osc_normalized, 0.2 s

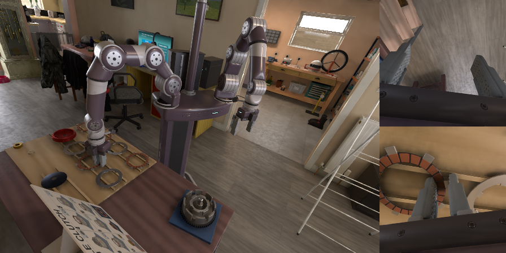R 131 -531 30, 2 0 -100, 65 76 1, 21. L 332 108 239, 0 0 -100, 0 100 0, 94. Base. Camera 841 -518 665, -73 46 -51, 45 88 15

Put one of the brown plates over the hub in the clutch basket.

[-0.003, -0.002, 0.049, 0.000, 0.000, 0.000, 0.99, 0.000, 0.000, 0.000, 0.000, 0.000, 0.000, -1.00, 0.000, 0.000, 0.000]
